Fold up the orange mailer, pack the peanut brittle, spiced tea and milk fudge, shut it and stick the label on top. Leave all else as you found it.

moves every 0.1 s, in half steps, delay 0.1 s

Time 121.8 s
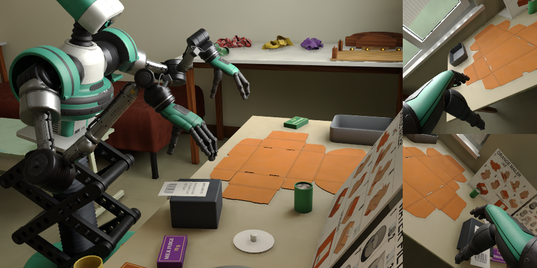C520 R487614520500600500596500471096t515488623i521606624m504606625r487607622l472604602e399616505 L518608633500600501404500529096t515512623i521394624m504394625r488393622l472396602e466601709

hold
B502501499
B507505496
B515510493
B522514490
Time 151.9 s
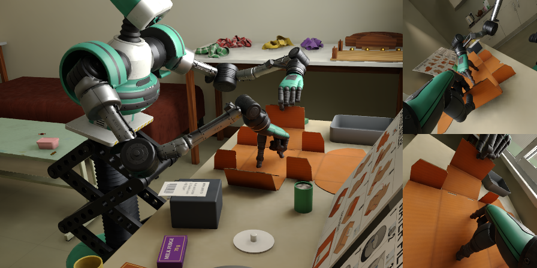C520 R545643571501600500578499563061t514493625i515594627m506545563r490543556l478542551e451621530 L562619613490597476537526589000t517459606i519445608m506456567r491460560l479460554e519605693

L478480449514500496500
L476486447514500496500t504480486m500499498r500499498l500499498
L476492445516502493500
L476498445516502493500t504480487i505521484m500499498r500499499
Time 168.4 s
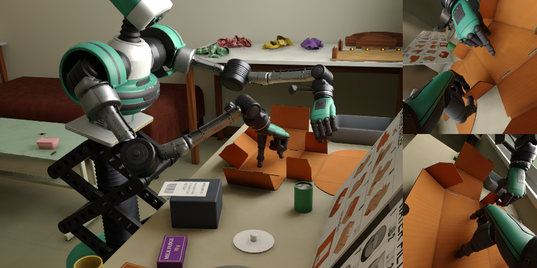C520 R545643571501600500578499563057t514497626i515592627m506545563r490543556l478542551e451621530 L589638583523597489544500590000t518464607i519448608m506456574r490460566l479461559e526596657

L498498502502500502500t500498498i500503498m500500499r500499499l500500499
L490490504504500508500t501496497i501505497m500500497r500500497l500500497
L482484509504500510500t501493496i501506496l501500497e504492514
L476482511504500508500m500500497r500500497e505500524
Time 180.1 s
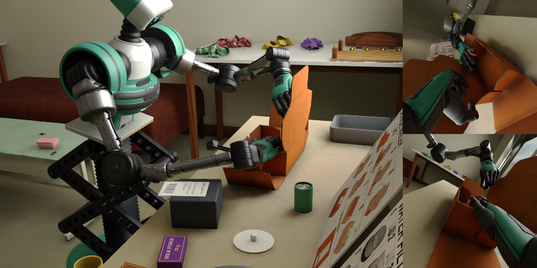C520 R535644557514586548550452572030t556603574i526644597m504654602r482645598l460624584e439628530 L565613594541589479544501590016t517475606i517431607m506456578r490459566l478461560e521603689

Rt501500500l500497503 L517454541495502522500m500500498
Rl500498502 L524472555493502530500
Rl500501499 L528484565493502536500
Rl499502498 L528490567493504538500
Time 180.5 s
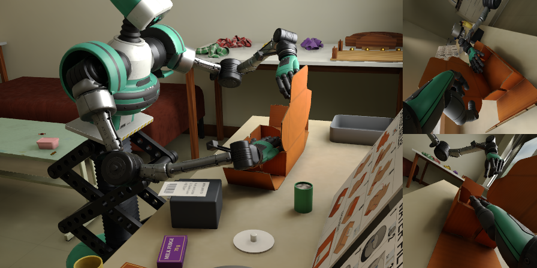C520 R535644557514586548550452572030t557604574i526644597m504654602r482645598l460621587e439628530 L568605602528593476544510589016t517475606i517431607m506456575r490459566l478461560e522601690

Rt501499501 L528490567491504536500
Rl499501498 L528492569491502536500
Rl500500499 L530500571491502536500e504484508
L530516571487502534500
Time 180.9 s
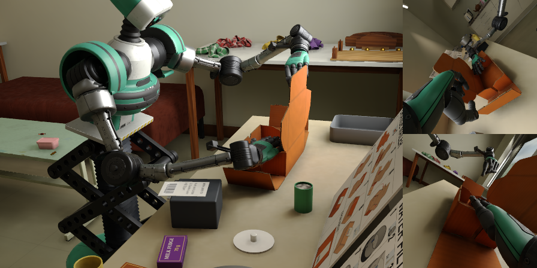C520 R535644557514586548550452572030t557604574i526644597m504654602r482645598l459624584e439628530 L573602618499595468540530587016t517475606i517431607m506456575r490459566l478461560e523598692

L532536571483502529500
Rt501499501l500501498 L532560567479502521500
R498516502502500504500 L528564557478500513500
Rt500499501 L521554541484500509500
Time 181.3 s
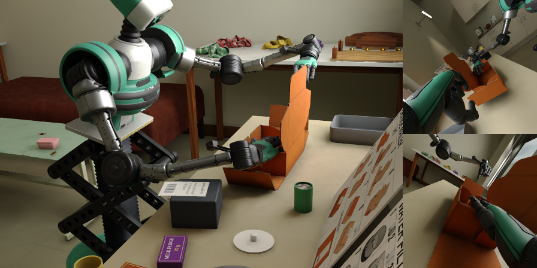C520 R535644557514586548550452572030t557604574i526644597m504654602r482645598l460622586e439628530 L578609631482589457534547582016t517475606i517431607m506456575r490459566l478461560e522599693

Rl500501497 L513532524492500504500
Rl500501497 L506514508
R496516500t501499501l499502496
Rt500500501l499503495
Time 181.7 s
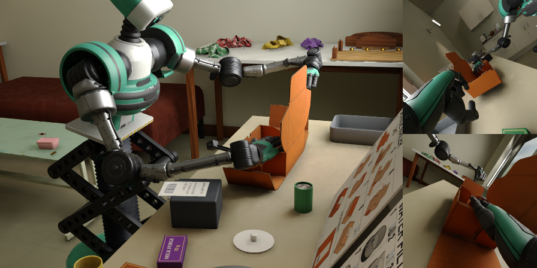C520 R535644557514586548550452572030t555604575i526644597m504654602r482645598l461622586e439628530 L580616637479584450532555577016t517475606i517431607m506456575r490459566l478461560e522600692

Rl499503494
Rt501500500l499504493 L502502498500500500500
Rl499504493 Lt500500501i500499502
Rt502499500l499503493 Lt501506509i499491511m500500510r500500503l501500501
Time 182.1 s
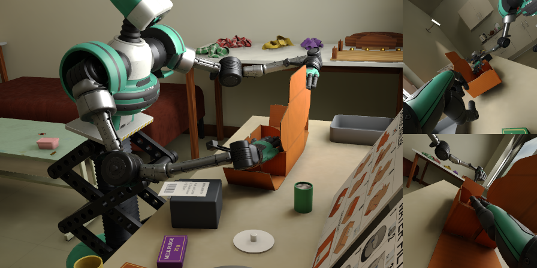C520 R535644557514586548550452572030t555604575i526644597m504654602r482645598l460625583e439628530 L580617637479584450532554578016t517475606i517431608m506456575r490459566l478461560e522600692

Rt500499500l499503493 L500500500t500518517i500478517m499486534r499499525l501502514
Rt502499501l499503493 Lt501529516i502470514m498456548r498474551l499490538
Rt502499501l499503493 Lt498530508i504476506m498442539r496444552l494460547
Rt502499501l499502494 Lt499519501i502488501m499450517r499442531l491439530
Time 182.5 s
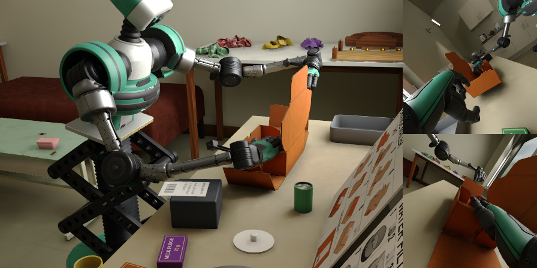C520 R535644557513586549550452572030t555604574i526644597m504654602r482645598l459628579e439628530 L580616637479584450532554578064t518497624i518404625m504433618r489451605l479460586e522600692

Rl499502495 Lt498509499i503494499m500477501r500461507l491446507
Rt501499501l499501496 Lt498504499m500490499r501482498l498472495
Rl499501496 Lr500490498l502490496
Rl499500497 Ll502495497
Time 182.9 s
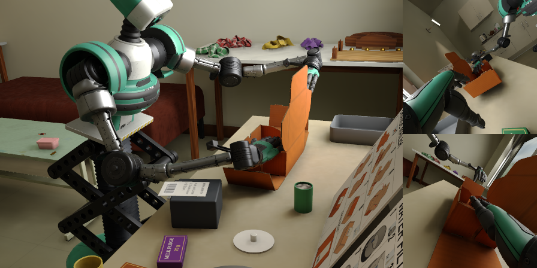C520 R535644557513586549550452572030t555604574i526644597m504654602r482645598l459629577e439628530 L580616637479584450532554578096t516511623i521395625m504396625r488400623l470401605e522600692

Rl500500497 L498508492500502498500t500494501i500506501m500508500r500505499l501504502
L493522482498502494500t500488501i500512501m500512500r500512500l500509504
Rl500500497 L487540466496504490500t500488501i500512501m500512500r500512500l500510505
Rt501499500l501498502 L481554455494504486500t500487500i500511500m500512500r500512500l500510503
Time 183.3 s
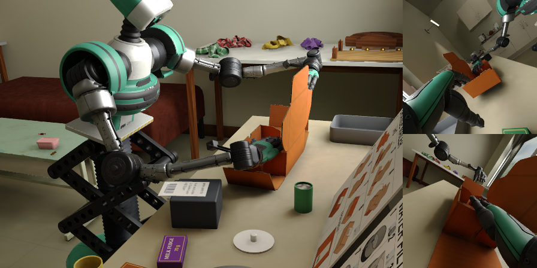C520 R535644557513586549551452572030t556604575i526644597m504654602r482645598l458629575e439628530 L580618636480584450534554577091t515507624i521401626m504401625r488401621l472403606e521601692

Rl501497504 L476560449494506486500t500487500i500511500m500512500r500512500l500510502
Rt501499500l501497506 L476554451494504488500t500487500i500511500m500512500r500512500l500512501
Rt501499501l500497505 L481540457496502492500t500487500i500511500m500512500r500512500
Rt503499501l500498504 L483524465t500489500i500511500m500512500r500512500l500503498
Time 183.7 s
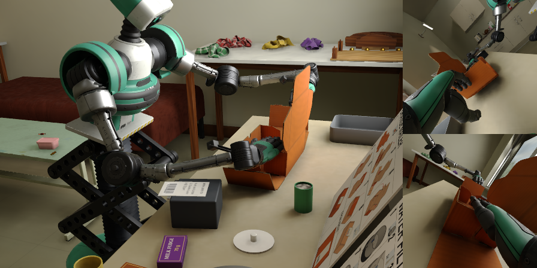C520 R535644557513586549551452572029t554604574i526644597m504654602r482645598l459626578e440628530 L575631624487583446542554573057t515489624i521417626m504417625r488418622l473420611e517611690

Rl500498504 L485502466t500490500i500512500m500512500r500512500l500505499
Rt501499501 L483482465t500491500i500512500m500512500r500511500l500509499e498500500
Rt501499501l501498503 L483470463498500500500t500491500i500506500m500505500r500505500l500510500e500498500
L481468461496502500500t500497500i500505500m500504500r500503500l500504500e500502496
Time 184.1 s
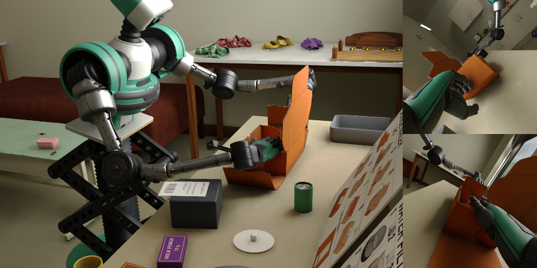C520 R535644557513586549550452572030t555604574i526644597m504654602r482645598l459625582e439628530 L571630617487583446543553573030t515477624i521431626m504432625r488432622l472428609e516611690

Rl501498502 L479476457492502500500t500497500l500502500
Rl500499502 L478484453490502500500t500498499i500503499l500501500
Rl500499502 L481492455488502500500t501491498i500504499m500503499
Rt500499501 L481498455488502500500t500499500i500498500m501500500
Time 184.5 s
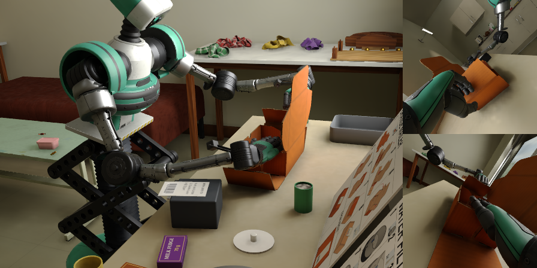C520 R535644557513586549550452572030t556604574i526644597m504654602r482645598l460623584e439628530 L568625609487581442544557570023t515473624i521436625m504434625r488433622l472431609e515613688

Rl500499502 L481504461490500500500m500499500
L481506465494500500500i500495501m500499500
Rt501499500 L481506469498500498500
Rt501500500 L483506473i500498501
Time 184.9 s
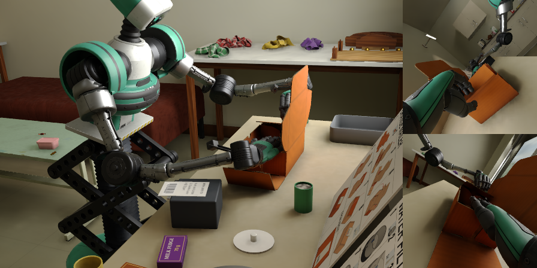C520 R535644557513586549550452572030t554604575i526644597m504654602r482645598l460623585e439628530 L563625601486576437544562565022t515471624i521435625m504434625r488433622l472432609e514617685

Rt501500500l499500500 L487506478500500498500
L494504488
Rt502499501
hold
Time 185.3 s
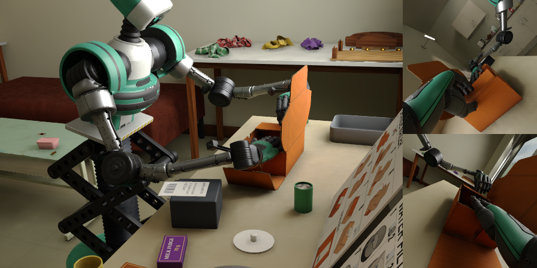C520 R535644557513586548550452572029t555604574i526644597m504654602r482645598l460623585e439628530 L561625597488577437545561565024t515473624i521433626m504435625r488433622l472432609e513618684

Rl501499500 Li500501500
Rt502499501 Lt500498500
Rl501500500 L500502498500500496500i500502499
Rt502498501l500499501 L498504498504498490500
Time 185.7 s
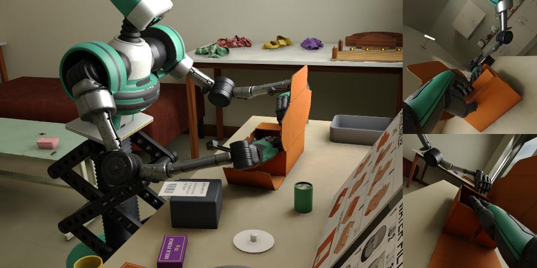C520 R535644557514586548550452572030t556604574i526644597m504654602r482645598l460622585e439628530 L561625597488576437545561565024t515473624i521433626m504435625r488433622l472432609e513618684

L496508496507494484500
Rt501499501l500499501 L494510494511492476500t501497500i500503500
Rt501499500l500499501 L492512494513492470500
L492514492515492469500
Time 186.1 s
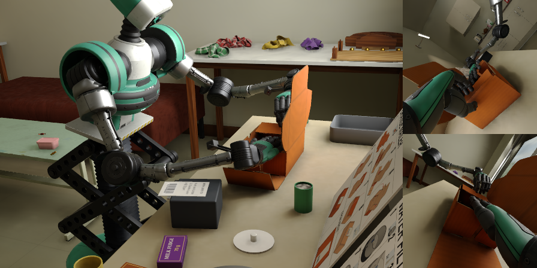C520 R535644557513586549551452572030t556604574i526644597m504654602r482645598l460622586e439628530 L560626597502581441550550570023t514472625i521434625m504435625r488433622l472432609e511618689

L492516492513492474500
Rt501499501 L494512492509494480500e495496522
Rt503499501 L496512494506498488500
Rt502499501 L498510496502500494500t502497499
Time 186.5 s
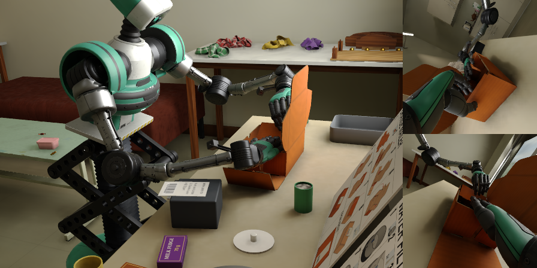C520 R535644557513586549551452572030t554604574i526644597m504654602r482645598l461621586e440628530 L560628596519583448554535577023t514473625i521435625m504435625r488433622l472432609e510618693

L500508496
Rt501499501
Rt501499501 Lt502496499i500500499
Rt500500501 L500508496502500498500
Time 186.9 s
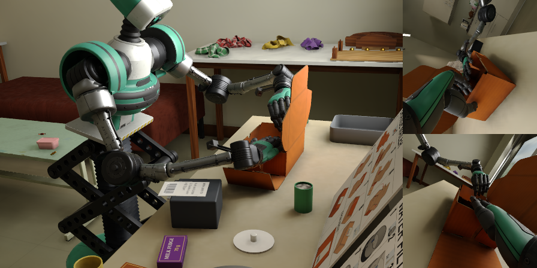C520 R535644557513586549551452572030t555604574i526644597m504654602r482645598l461621586e439628530 L559628596521583448555534577023t514473624i521435625m504435625r488433622l472432609e510618694

Rl499500500 L500512496504498494500t503495499i500499499
Rt501499501 L498516496504494488500t502497499i500499500r500502500l500502500
Rl500501500 L496520494505492482500t501494499i500502500m500501500r500506500l500505500
Rt502499501l500501500 L496522494505492478500t501488497i500506499m500503499
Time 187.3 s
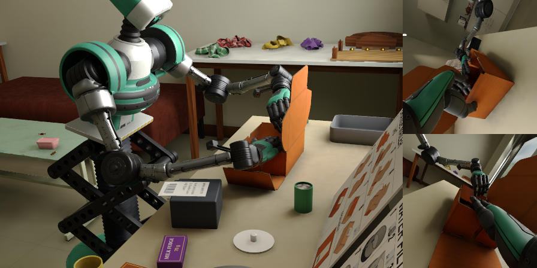C520 R535644557513586549550452572029t554604574i526644597m504654602r482645598l460622586e439628530 L559629596528582451554529579024t514473624i521434625m504435625r488434622l472433609e509618695

Rl500501499 L496522494505490478500t502481495i500510498m500504499
Rl500499501 L496522494505492480500t503480495i500509498m500504499
Rt502499500l501498503 L496520492504494486500t504484496
Rt502499500l500502498 L498516494504498492500t505491498i500504499m500501500l500501500
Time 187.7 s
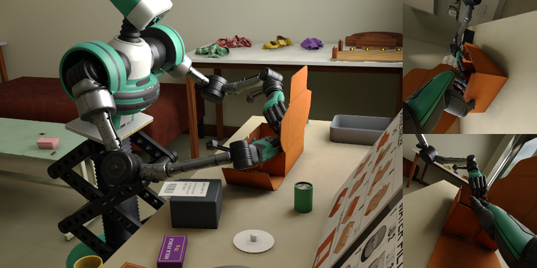C520 R535644557514586548550452572030t555604575i526644597m504654602r482645598l460621588e439628530 L559631596545578456553517583013t512467623i521438624m504439624r488439622l472437609e506619700

Rt501499500 L500516494502500496500t505496499i500502500m500498500
Rt502499500l499502497 Lt505498500i500500501m500497501
Rl500499501 Lt505499501i500499501
Rt502499500 Lt503500501m500498501
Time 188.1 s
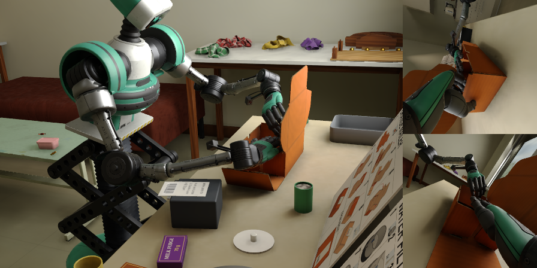C520 R535644557514586548550452572029t554604574i526644597m504654602r482645598l460623585e439628530 L559632596547577457553515584017t514469623i521437625m504437624r488439622l472438609e505619700

Rt502499500l499501497 Lt502500500i500500499
L502510498t502495499i500502499
Rt503499500l499503495 L506520500502498502500t502493498i500503499m500501500
L508528502t502492498i500504499r500501500l500501500
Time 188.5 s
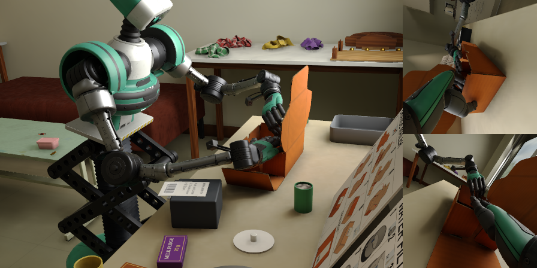C520 R535644557514586548550452572030t555604574i526644597m504654602r482645598l460622586e439628530 L559633595547577457553515584020t515471624i521436625m504436625r488439622l472438609e505619700

Rt503498501l499502496 L508534504i500505499m500502499
Rt502499501l499502496 L508538504504500500500t501495499i500505499
Rt500499501l499502495 L510540506t501495499
Rt502499501l500502495 L508532506i500507499r500501499
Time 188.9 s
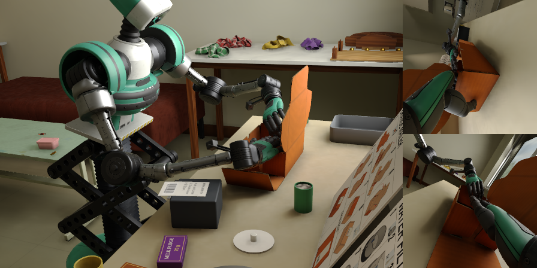C520 R535644557513586548550452572030t556604574i526644597m504654602r482645598l460623585e439628530 L560638596547577458552514584018t515468623i520434625m504436624r488440622l472439609e504620700

Rt500499501l500502494 L508522504502498500500
Rt500500501l500500498 L506516504
Rt500499501l499501495
hold
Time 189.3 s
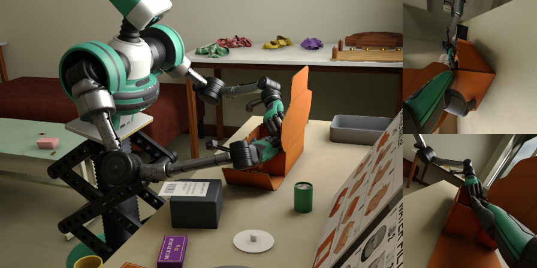C520 R535644557513586549551452572029t555604574i526644597m504654602r482645598l460624582e439628530 L560639596547578458552514585016t514467623i520436625m504437624r488439621l472439609e504621700

Rl500502497
Rt501499500l500501500 L506512504t502489497i500510497m500504499r500503499
Rt503499500l500500502 L506508504t503476491i500517494m500508498r500504499
Rl500499503 L506504504t505468485i500522491m501510496r501506498
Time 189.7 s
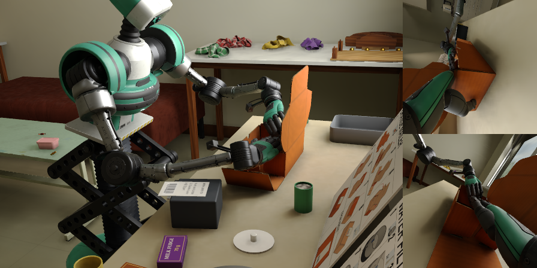C520 R535644557513586549551452572029t552605574i526644597m504654602r482645598l459626579e440628530 L560639596547578459552514585014t515466623i521437625m504438624r487439621l472439609e504621700

Rl500498503 L506504504
Rt502499501l500498503 Lt505468484i498521491m501509496r501506498l500502500
Rt501499501l501497503 Lt504469485i497519492m500509497
Rt500499501l501497504
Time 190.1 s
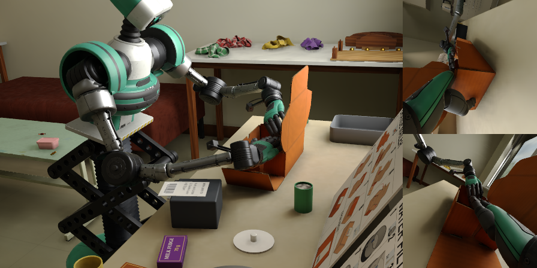C520 R535644557513586549550452572029t554604574i526644597m504654602r482645598l460624582e439628530 L560639596547578460551513585007t514463622i520441624m505441624r488441621l472440609e504620700

Rt499500500
hold
Rt501500500
Rt500500501
hold
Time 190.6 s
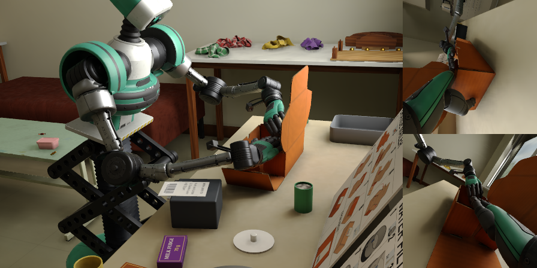C520 R535644557513586549550452572028t552605574i526644597m504654602r482645598l461622585e439628530 L560639596547579460551513585007t514463623i520441624m504441624r488441621l472440609e504620700

Rl499500501
hold
Rt500499500
Rt501499500l499500500
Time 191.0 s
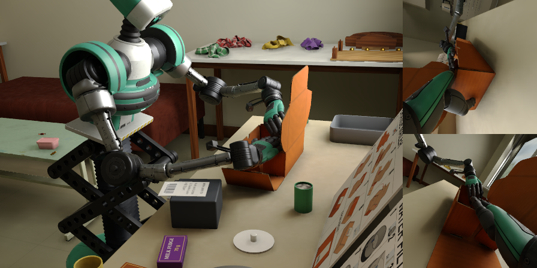C520 R535644557514586548550452572028t552605574i526644597m504654602r482645598l460623585e439628530 L560639596547579460551513585007t514463623i520441624m504441624r488442621l472440609e504620700

Rl500501499
Rt501500500l500501498 L504506502t504474489i500515494m500506497l501501500
Rl500501498 L504512502t503482493i500511496m500504498r500504499
L504516502t502487496i500508497m500503499r500503499
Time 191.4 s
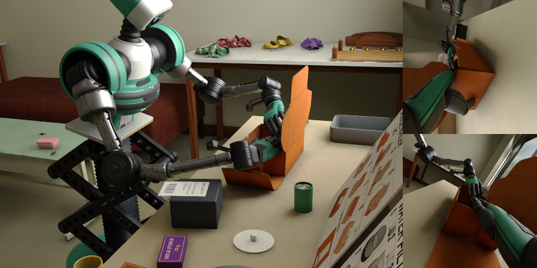C520 R535644557514586548550452572028t549606574i526644597m504654602r482645598l460624584e439628530 L560639596547578460551513585007t514463623i521441624m504441624r488441621l472440609e504620700

Rl500499501 L504518502t502491497i500506498m500502499l500502499
Rl500499501 Lt502493498i500505498m500501499
Rt502499501 Lt502494498l500501500
Rl500499501 Lt502495499i500504499m500501500r500502499
Rt503498501l500500501 Lt503488496i500508497m500502499r500503499
Rt504498501 Lt504475490i499514495m500506498r500504498
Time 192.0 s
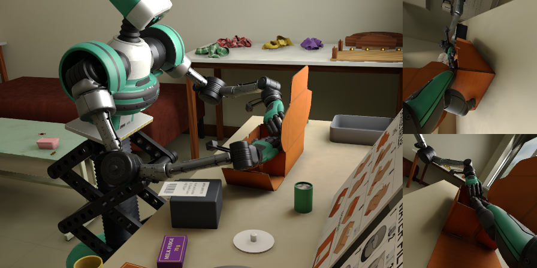C520 R535644557514586548550452572028t550606574i526644597m504654602r482645598l460624584e439628530 L560640596547578460551513585010t514465623i521441624m504441624r488442621l472441609e504620700

Rl501499502 Lt506467485i499518492m500508497r501505498
Rt505498500l501499501 Lr501505498
Lt506468484i499517492m500508497l501504499
Rt502499500l500499501 L504516500r500505498
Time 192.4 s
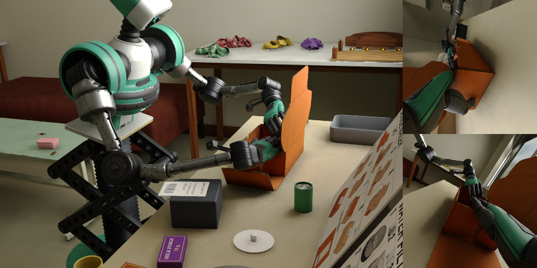C520 R535644557514586548550452572029t551605575i526644597m504654602r482645598l461623585e439628530 L560640597547579460551513585004t514462623i521444624m504443624r488442621l472441610e504620700

Rt502500500
Rt502500500l499498502 Lm501507497l501504499
hold
Rt502499500 Lr501505498
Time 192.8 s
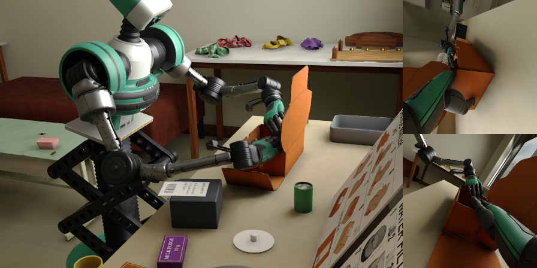C520 R535644557514586548550452572029t553605574i526644597m504654602r482645598l460623585e439628530 L560640597547579461551512585003t513462623i519444623m504443624r487443621l472441609e504620700

hold
Rt503498500 L504518500
L504524500
L504530500
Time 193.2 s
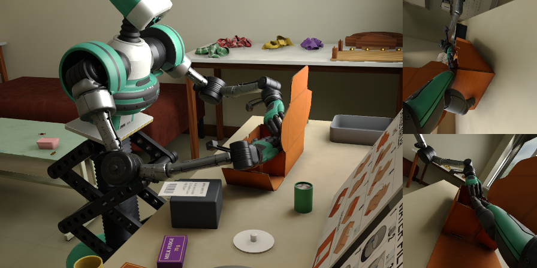C520 R535644557514586548550452572028t551605574i526644597m504654602r482645598l460622586e439628530 L560640597547579460551512585003t514462623i519444623m504444624r488443620l472442609e504620700

L504534500t506466482i501516493r500503499
Rt504498501l501501500 L504538500
hold
Rt503499501
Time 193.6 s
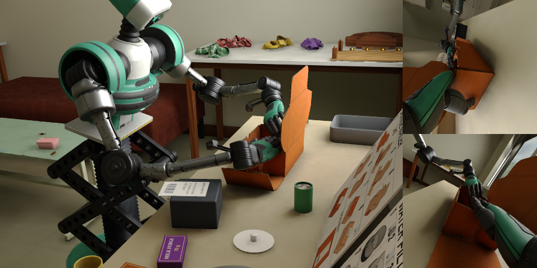C520 R535644557513586549550452572029t552605574i526644597m504654602r482645598l460623585e440628530 L560640597547579460550513585003t513462623i519444624m504443624r488443621l472441610e504620699

Rt502499500
Rt501500500l499500500
Rt499500500
Rl499500499 Lt506471485i501513494m500506497l501503499
Lt505478491i502509497m500504499r500502500
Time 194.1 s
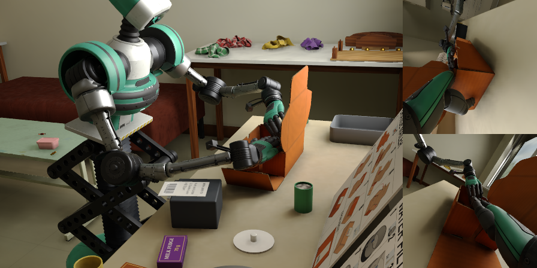C520 R535644557513586549550452572028t551605574i526644597m504654602r482645598l460623585e439628530 L560640597547579460550513585003t513462623i519444624m504443624r487443621l472441610e504620699

Rt501500500 Lt504484494i502506498m500502499r500501500
Rt501500500 L506538500t504488496i501504499m500501500l501502500
L506540500t503491497i500502499m500500499
Lt503493498i500501499m500499500r500501500
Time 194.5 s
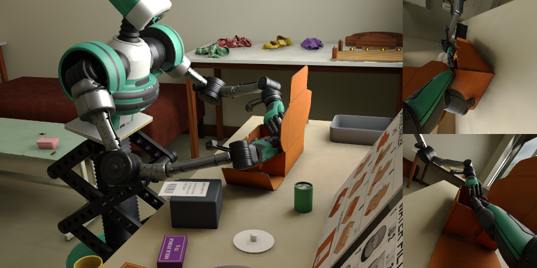C520 R534644557514586548550452572028t551606574i526644597m504654602r482645598l460621587e439628530 L560640597547579460550513585005t513463623i521444624m504443624r487442621l472441610e504620699

Rl500502497 Lt503494499i500501500
Rl500502496 Lt503495499i500501500
Rl500502496 Lt503495499i500500501
Rl500503495 Lt502497499i499500500l500501500
Rt501499501l499503494 Lt500499500i500500499r501500500l501500500
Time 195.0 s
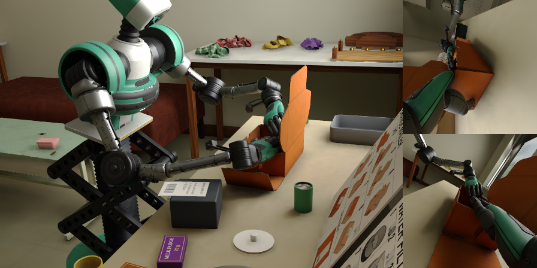C520 R534644557514586548550452572028t550606574i526644597m504654602r482645598l461622587e439628530 L560641596547579460550513585007t513465623i521443625m504442624r487442621l472441610e504621699

Rl499504493 Lt500501500i500499499m500499500r500499500l500499500
Rl499504493 Li501498500m500498500r500498500l500498500
Rl499503493 L506534502t500501500i500497501m500497500r499497500l500497500
Rl499504492 Lt500502499i500497500m500497500r500496500l500497500
